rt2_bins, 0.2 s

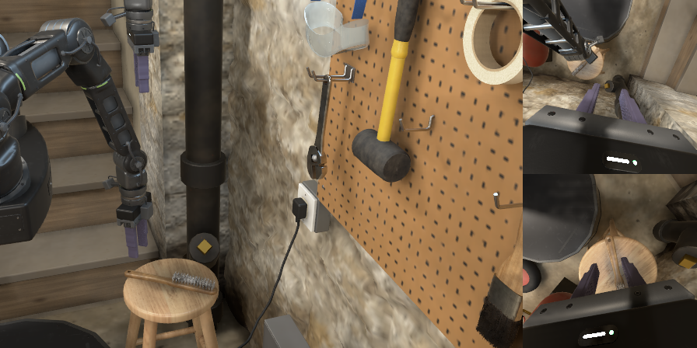R 373 97 566, 2 -2 -100, 58 81 0, 46. L 426 223 974, 0 0 -100, 1 100 0, 42. Camera 175 -1228 1460, 34 83 -45, 93 -36 5

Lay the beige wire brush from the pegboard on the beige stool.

0 129 123 154 128 128 128 147 128 128 128 128 128 128 159
